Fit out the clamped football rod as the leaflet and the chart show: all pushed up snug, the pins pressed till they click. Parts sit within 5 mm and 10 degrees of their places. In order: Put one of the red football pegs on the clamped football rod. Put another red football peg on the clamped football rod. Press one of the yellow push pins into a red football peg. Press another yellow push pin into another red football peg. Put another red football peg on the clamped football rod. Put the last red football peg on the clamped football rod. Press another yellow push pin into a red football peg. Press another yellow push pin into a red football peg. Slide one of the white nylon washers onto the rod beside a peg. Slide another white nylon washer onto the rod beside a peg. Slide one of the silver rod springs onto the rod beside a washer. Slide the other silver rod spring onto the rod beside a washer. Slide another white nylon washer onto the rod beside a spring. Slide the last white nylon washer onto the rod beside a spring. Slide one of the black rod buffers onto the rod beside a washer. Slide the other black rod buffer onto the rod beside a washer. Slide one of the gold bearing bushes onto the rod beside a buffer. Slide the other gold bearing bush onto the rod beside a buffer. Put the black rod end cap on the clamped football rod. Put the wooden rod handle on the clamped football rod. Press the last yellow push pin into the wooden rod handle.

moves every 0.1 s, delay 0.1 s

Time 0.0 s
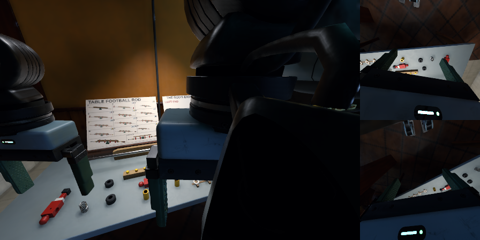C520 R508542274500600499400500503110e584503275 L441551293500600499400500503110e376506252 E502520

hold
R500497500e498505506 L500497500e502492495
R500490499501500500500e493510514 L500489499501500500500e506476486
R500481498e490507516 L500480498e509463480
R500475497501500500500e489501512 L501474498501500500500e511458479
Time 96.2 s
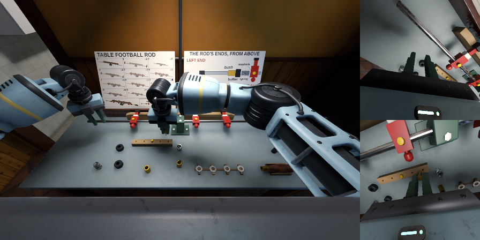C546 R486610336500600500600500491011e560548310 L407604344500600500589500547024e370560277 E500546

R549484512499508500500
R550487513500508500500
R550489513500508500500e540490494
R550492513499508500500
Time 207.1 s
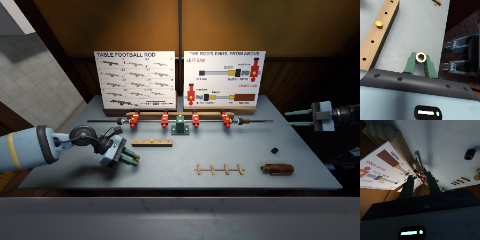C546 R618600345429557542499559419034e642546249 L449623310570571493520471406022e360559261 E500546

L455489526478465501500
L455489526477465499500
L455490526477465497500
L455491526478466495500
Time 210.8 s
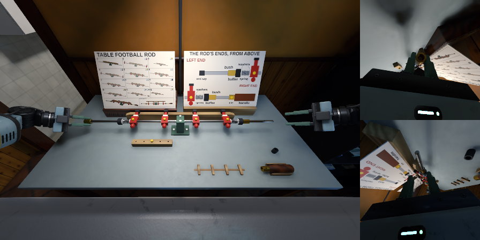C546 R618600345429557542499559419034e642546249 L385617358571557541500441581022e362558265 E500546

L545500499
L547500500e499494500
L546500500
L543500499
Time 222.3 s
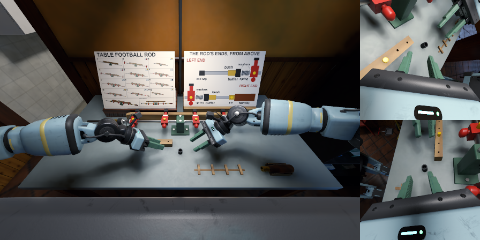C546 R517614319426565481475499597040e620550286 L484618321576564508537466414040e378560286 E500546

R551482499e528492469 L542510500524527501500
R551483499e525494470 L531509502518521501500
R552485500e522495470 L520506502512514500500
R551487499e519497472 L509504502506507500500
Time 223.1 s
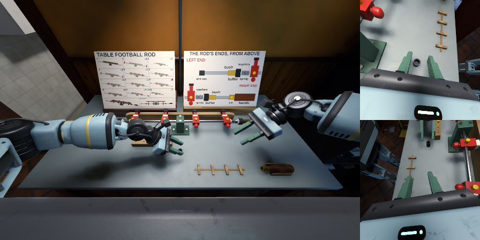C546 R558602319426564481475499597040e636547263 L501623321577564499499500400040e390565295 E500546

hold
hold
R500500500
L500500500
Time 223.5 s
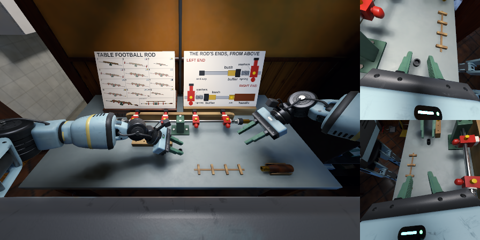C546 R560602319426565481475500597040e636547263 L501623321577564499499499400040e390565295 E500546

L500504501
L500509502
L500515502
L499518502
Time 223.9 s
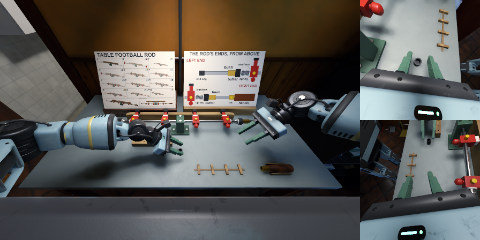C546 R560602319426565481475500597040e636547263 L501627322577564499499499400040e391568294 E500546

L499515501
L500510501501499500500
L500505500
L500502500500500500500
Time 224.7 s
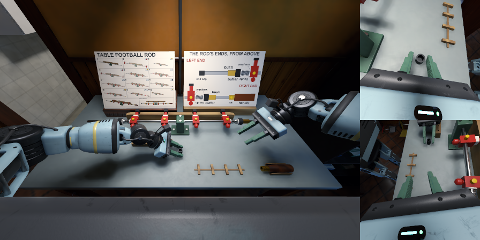C546 R560602319426565481475500597040e636547263 L501632322577564500500500400021e392571294 E500546

hold
hold
hold
L498495500500500501500
L495490501500500502500
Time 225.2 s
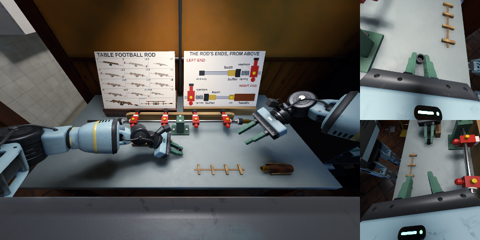C546 R560602319426565481475500597040e636547263 L501631322576564500500500400019e391570294 E500546

L486482504500500507500
L476475506500500511500
L465472509500500515500
L456475511499500518500
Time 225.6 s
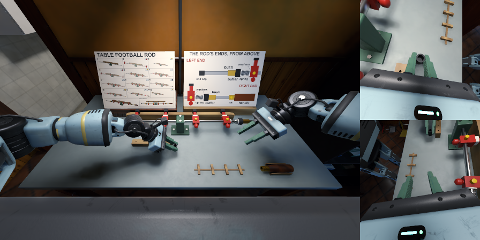C546 R560602319426565481475500597040e636547263 L490621325566575500500500400019e387558294 E500546

L451477513499500519500e487466495
L449480514500501519500e488469494
L448483514500501519500e490474493
L447484514500500519500e492477492
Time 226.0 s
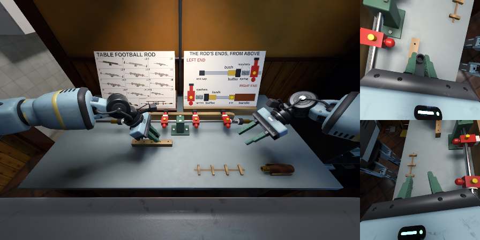C546 R560602319426565481475500597040e636547262 L468612330542591500499500400019e381545290 E500546

L445486514500500519500e494479492
L444489515499500519500e495482493
L444490516499500519500e497485495
L443492515500500520500e497487496
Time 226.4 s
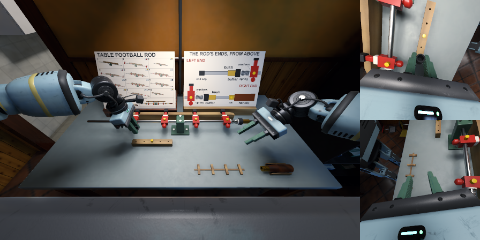C546 R560602319426565481475500597040e636547263 L444607337516599500500500400019e379537287 E500546

L442493516500500520500e498489497
L442495515500500519500e499492498
L443496516500500519500e500492498
L443499516500500519500
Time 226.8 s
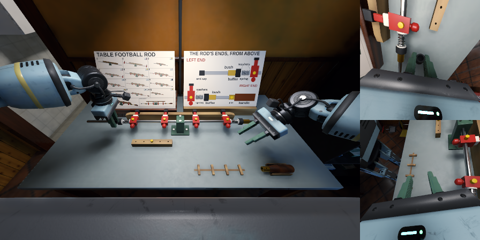C546 R560601319426565481475500597040e636547263 L419604344487599500500500400019e378533286 E500546

L443501516500500520500
L443503515500500520500
L444506515500500519500
L445509515500500519500
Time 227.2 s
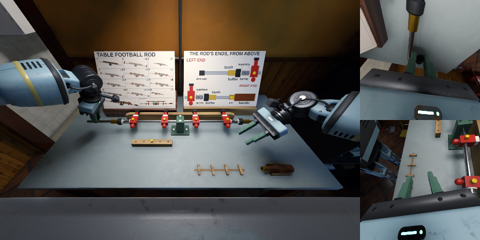C546 R560602319426565481475500597040e636547263 L394604350460592500500500400019e378533286 E500546

L448514515500501519500e508506508
L454517513500501517500
L467516510500501513500
L480514506500501509500e502516505
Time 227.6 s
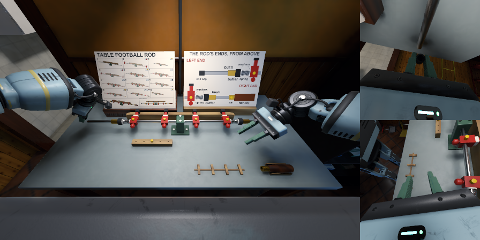C546 R560602319426565481475500597040e636547263 L375611356439579500500500400019e382537290 E500546

L491507503e500512502
L497503500
hold
hold
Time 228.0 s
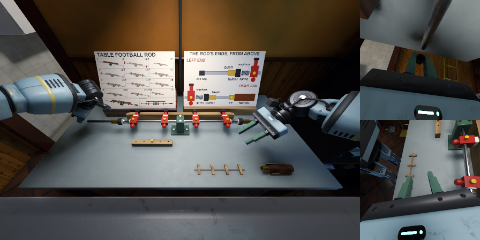C546 R560602319426565481475500597040e636547263 L372612357436577501499500400019e381540290 E500546

hold
hold
hold
L502504500
L504508501
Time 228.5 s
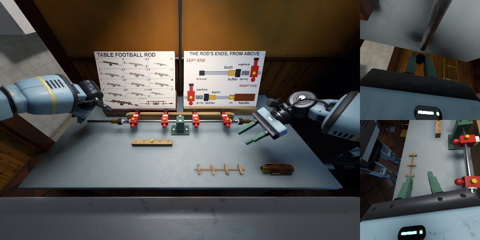C546 R560602319426565481475500597040e636547263 L373613357436577501499500400019e382540291 E500546

L506510501
L507508501
L508505500
L507502500
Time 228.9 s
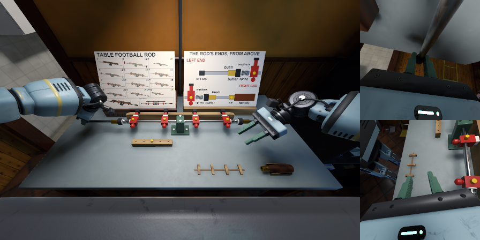C546 R560602319426565481475500597040e636547263 L375616357436577501499500400019e383542292 E500546

L507501500
L508501500
hold
hold
L507501500
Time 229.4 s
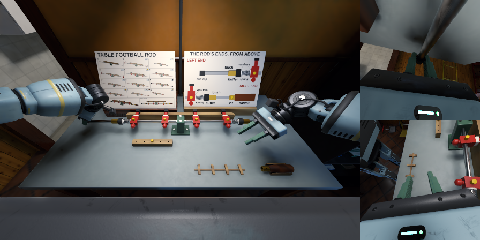C546 R560602319426565481475500597040e637547263 L376616357435576500500500400019e384542292 E500546

L505501500
L503500500
L500499500500500499500
hold
L499497500
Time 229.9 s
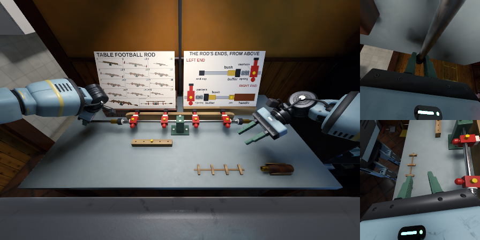C546 R560602319426565481475500597040e636547263 L376617357437577500499500400019e383542292 E500546

L501497501
L503497501
L504497500
L505497500
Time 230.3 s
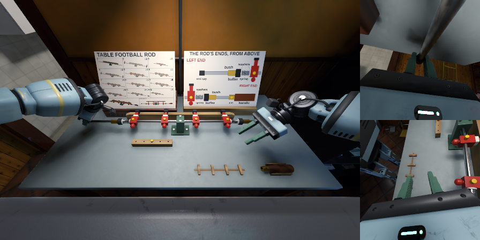C546 R560602319426565481475500597040e637547263 L376617357436577500500500400019e384542292 E500546

hold
hold
hold
L502498500
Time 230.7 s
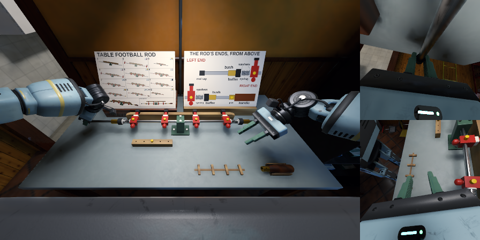C546 R560602319426565481475500597040e636547263 L377617357436577500500500400019e384542292 E500546

L501498500
L498499500
L496500500
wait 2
L502501500
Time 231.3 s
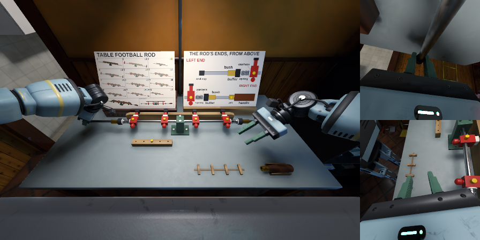C546 R560602319426565481475500597040e636547263 L376617357436577500499500400019e383542292 E500546

R500500500 L505501500
L505501500
L504500500
hold
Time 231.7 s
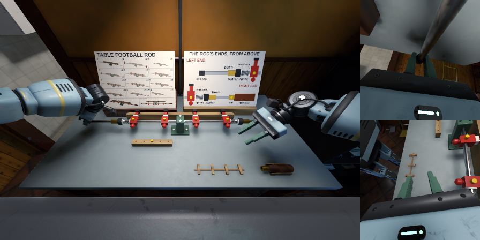C546 R560602319426565481475500597040e636547263 L377617357436577500499500400019e384542293 E500546

hold
hold
L501500500
L502500500
L504500500
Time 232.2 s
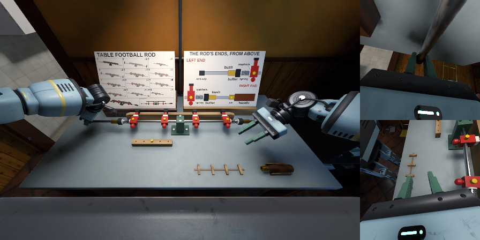C546 R560602319426565481475500597040e636547263 L378617357436577500499500400019e384542293 E500546

L506500500
L507500500
L507500500
L506500500
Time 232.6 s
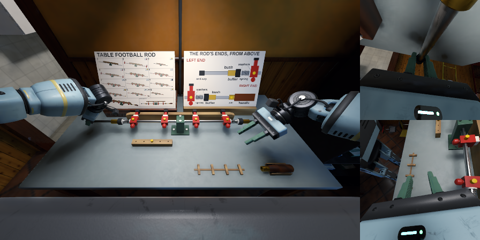C546 R560602319426565481475500597040e636547263 L380617357436577500500500400019e385542293 E500546

L506500500
hold
L506500500
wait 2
R505504497500500494500 L503500500
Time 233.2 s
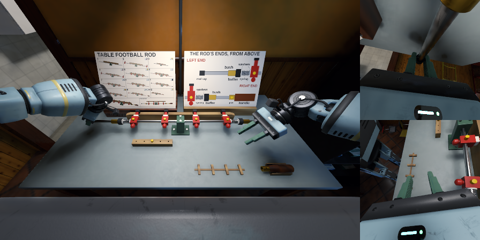C546 R560602319426565481475500597040e637547263 L380617357436576500500500400019e386542294 E500546

R511508492501501486500 L501500500500500499517
R518514486501503475500 L500500500
R524519481501504466500
R527521479502505461500
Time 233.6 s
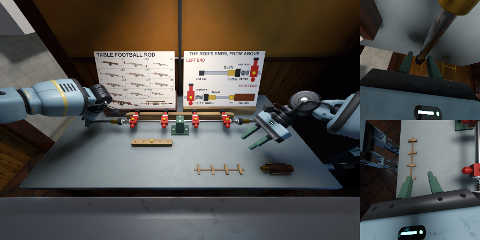C546 R567608313453587484479507598040e637543260 L380617357436577500500500400036e385542293 E500546

R529521480504505460503e497487505
R530521480505505459500e493488513
R530520480505506459500e489492521
R529518482507506460500e483494529 L500499501
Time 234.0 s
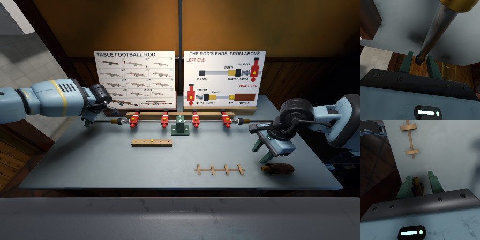C546 R581616304510599493493508599043e635539264 L380617357436577500500500400036e385542293 E500546

R527516483507505463500 L500500500
R520512487505504471500 L500495500
R513508492503502481500 L500488500
R506504496502501491500 L500479498
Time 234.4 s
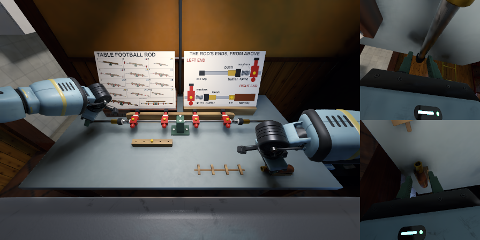C546 R589622299551586500500500600043e628539276 L380614357436577500500500400036e385541293 E500546

R502501498500500497500 L500472493
L500469482
L500472471
R500500499500500500500 L500474463
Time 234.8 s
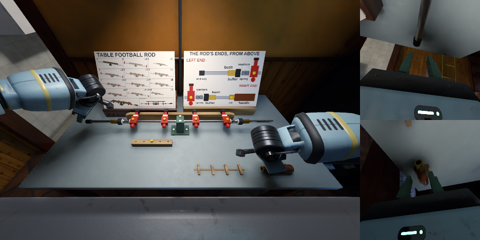C546 R590622299553585500500500600043e627539277 L380602350436577501500500400036e378534286 E500546

L500477461
R500500500 L499483469e484491479
L499490480499500501500
L500496491
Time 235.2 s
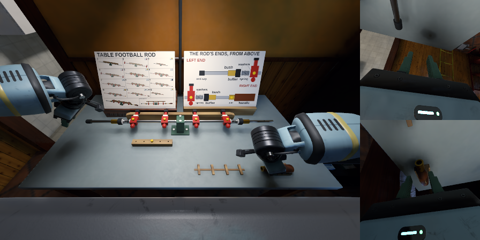C546 R590622298553585500500500600043e627540277 L380594336436577501499500400036e370531277 E500546

L500499497
hold
L500500500
hold
R500503501
R500506502
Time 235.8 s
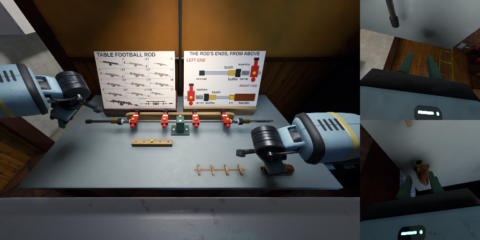C546 R590622299553585500500500600043e627540277 L380594335436577500499500400036e370530276 E500546

R499510503
R499513503
R500514502
R500514501e500513501
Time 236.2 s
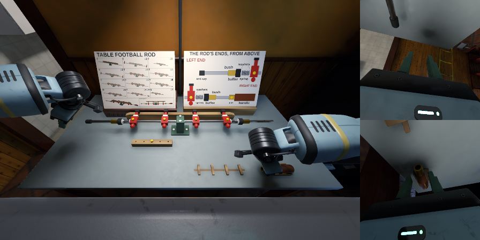C546 R590627300553585500500500600043e625542279 L380594335436577500499500400036e370530276 E500546

R500510500e501513499
R501506500
R500503500
hold
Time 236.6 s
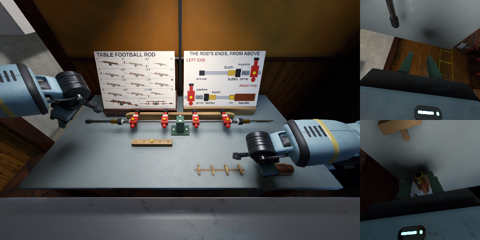C546 R590631300553585500500500600043e625546279 L380594335436577500499500400036e370530276 E500546

hold
R500500500500500500460
R500500500500500500460
R500500500500500500462
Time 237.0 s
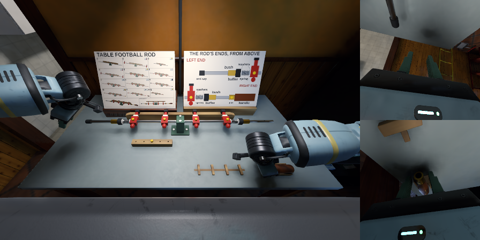C546 R590631300553585500500500600031e626546279 L380594335436577500499500400036e370530276 E500546

hold
hold
hold
R500496500
R501492501
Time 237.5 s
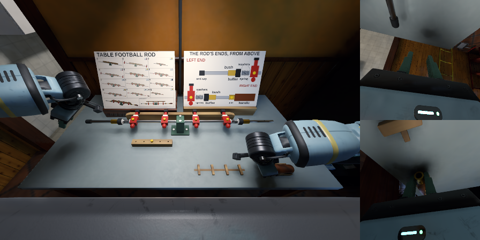C546 R590631300553585500500500600022e626546279 L380594335436577500499500400036e370530276 E500546

R508489504
R516486508499501500500
R527487516498501500500
R535489523498500501500
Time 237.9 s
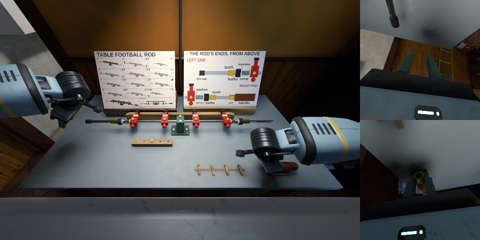C546 R595625303553585499501501600022e630543274 L380594335436577500499500400036e370530276 E500546

R537491528497500501500
R536491532
R534492536498500500500
R532492537498499501500e498501503
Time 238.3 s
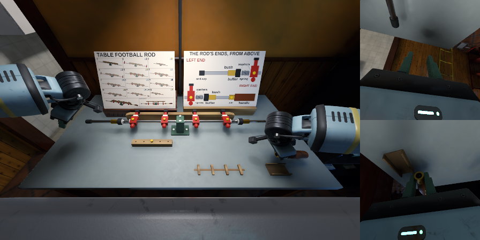C546 R611622315552586495501505600022e633541269 L380594335436577500499500400036e370530276 E500546

R529493539498499501500
R527493540498500500500
R523494543498500500500
R518495544498500500500
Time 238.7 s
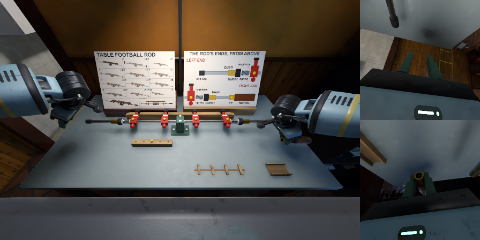C546 R624619333550586491501509600022e628542275 L380594336436577500499500400036e370530276 E500546

R510496544
R503498541499499500500
R497500531499499500500
R494501519499500500500
